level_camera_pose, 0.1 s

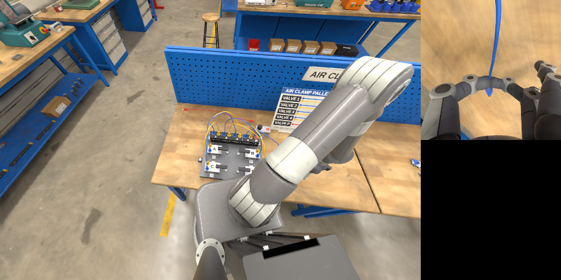R 545 842 304, 0 100 7, 56 -6 83, 0, tips 0 -12 158, 30 93 177, 0 5 160, -30 96 176. Base. Camera 890, 0 85 52, 100 0 0
R636711326500600507556494583000t500500500i500500500m500500500r500500500 B500500500

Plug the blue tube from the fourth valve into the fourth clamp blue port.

R636708326500600506556495583000t500515491m500477484r500498501
